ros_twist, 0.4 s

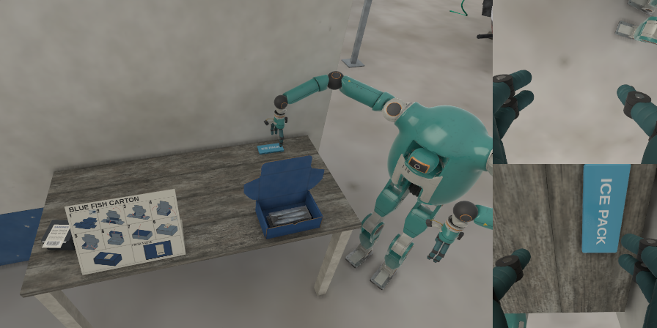R 366 -669 123, 0 0 -100, -42 -91 0, 92, tips 0 -55 146, 12 54 147, -12 54 147. L 385 244 144, 1 0 -100, -96 -27 -1, 87, tips 0 53 146, 12 -51 146, -12 -51 147. Base. Camera 1408 268 1236, -48 -55 -69, -76 65 2

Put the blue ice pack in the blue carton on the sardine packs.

right_twist: {linear: {x: -0.005, y: -0.109, z: -0.127}, angular: {x: 0.01, y: 0.00, z: -0.10}}
right_gripper: {position: 0.093}
right_thumb: {thumb_x: 0.000, thumb_y: 0.000, thumb_z: 0.000}
right_index: {index_x: 0.000, index_y: 0.000, index_z: 0.000}
right_middle: {middle_x: 0.000, middle_y: 0.000, middle_z: 0.000}
left_twist: {linear: {x: 0.000, y: 0.000, z: 0.000}, angular: {x: 0.00, y: 0.00, z: 0.00}}
left_gripper: {position: 0.087}
left_thumb: {thumb_x: 0.000, thumb_y: 0.000, thumb_z: 0.000}
left_index: {index_x: 0.000, index_y: 0.000, index_z: 0.000}
left_middle: {middle_x: 0.000, middle_y: 0.000, middle_z: 0.000}
cmd_vel: {linear: {x: 0.000, y: 0.000}, angular: {z: 0.000}}
